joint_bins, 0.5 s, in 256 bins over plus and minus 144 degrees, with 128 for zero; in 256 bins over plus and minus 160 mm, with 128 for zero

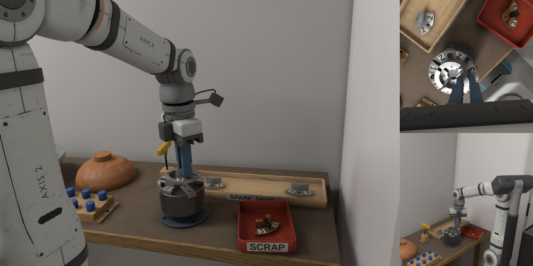R joints 9 -6 121 0 65 35, 404 -52 133, -1 0 -100, -69 -73 1, 10. Torso joints 396. Camera -198 -310 438, 89 32 -32, 31 -95 -8

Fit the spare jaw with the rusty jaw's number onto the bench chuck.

128 129 129 128 126 128 0 128
